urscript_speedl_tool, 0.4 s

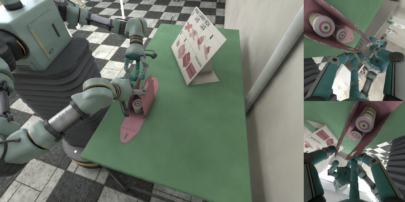R -114 471 476, 25 64 73, -94 0 33, 33, tips 0 -56 142, 7 4 147, -8 4 147. L -105 464 534, -8 60 -79, 78 -46 -43, 29, tips 0 51 147, 7 -4 146, -8 -4 147. Base. Camera 1438, -4 76 64, 100 6 0

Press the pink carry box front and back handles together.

speedl(in_tool([0.000, 0.000, 0.000, 0.00, 0.00, 0.00]), a=5) # right
rq_move(209) # right
set_thumb([0.000, 0.025, 0.021]) # right
set_index([0.001, 0.000, 0.001]) # right
set_middle([0.000, 0.000, 0.000]) # right
speedl(in_tool([0.000, 0.000, 0.000, 0.00, 0.00, 0.00]), a=5) # left
rq_move(205) # left
set_thumb([0.000, 0.000, 0.000]) # left
set_index([0.000, 0.000, 0.000]) # left
set_middle([0.000, 0.000, 0.000]) # left
set_base([0.000, 0.000, 0.000])
